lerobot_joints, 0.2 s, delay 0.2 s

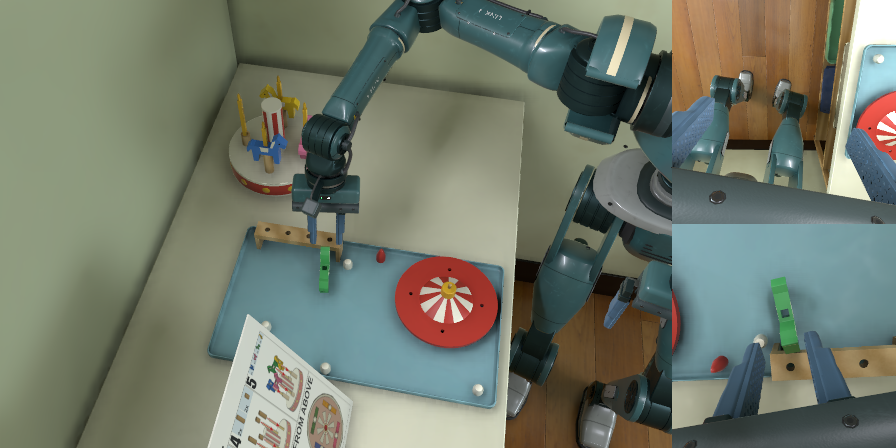R joints 97 112 -112 104 -90 65 -31, 281 -562 897, 21 8 -97, 37 -93 0, 34. L joints 100 8 -86 102 -79 93 -85, 349 -46 1060, 0 0 -100, 0 -100 0, 110. Torso joints 420. Base. Camera 877 -272 1870, -53 -24 -82, -40 91 -1
{"right_j1.pos": 97.2, "right_j2.pos": 112.4, "right_j3.pos": -111.8, "right_j4.pos": 104.0, "right_j5.pos": -89.8, "right_j6.pos": 64.5, "right_j7.pos": -30.8, "right_grip.pos": 31, "left_j1.pos": 99.9, "left_j2.pos": 8.2, "left_j3.pos": -86.1, "left_j4.pos": 102.4, "left_j5.pos": -79.3, "left_j6.pos": 93.0, "left_j7.pos": -85.2, "left_grip.pos": 100, "t1.pos": 419.6, "forward.pos": 0.0, "left.pos": 0.0, "turn_left.pos": 0.0}

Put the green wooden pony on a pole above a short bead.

{"right_j1.pos": 97.8, "right_j2.pos": 109.7, "right_j3.pos": -120.6, "right_j4.pos": 100.6, "right_j5.pos": -90.2, "right_j6.pos": 56.2, "right_j7.pos": -31.7, "right_grip.pos": 31, "left_j1.pos": 99.9, "left_j2.pos": 8.2, "left_j3.pos": -86.1, "left_j4.pos": 102.4, "left_j5.pos": -79.3, "left_j6.pos": 93.0, "left_j7.pos": -85.2, "left_grip.pos": 100, "t1.pos": 419.2, "forward.pos": 0.1, "left.pos": -0.1, "turn_left.pos": 0.0}
